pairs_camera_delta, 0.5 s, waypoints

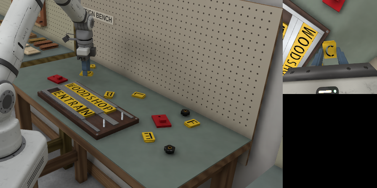R -247 -103 1503, -3 89 45, 12 -44 89, 37. Base. Camera 651, 6 -90 -43

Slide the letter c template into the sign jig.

position x=+33 y=+61 z=-126 rotation rx=-4.9 ry=+49.7 rz=+22.8 grip=-8 | base forward=+0 left=+0 turn_left=+0.0
